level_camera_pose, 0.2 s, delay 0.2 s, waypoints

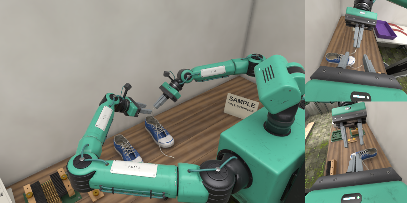R -5 748 991, -72 56 -42, -51 -1 86, 2. L -56 742 959, 74 51 44, 50 0 -86, 44. Base. Camera 1073, -2 59 81, 100 3 0
R499687498428556458449499586002 L486685490574551544550500414044 B500500500

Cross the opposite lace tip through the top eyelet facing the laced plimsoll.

R499687498428556458449499586000 L491689493574551544550500414034
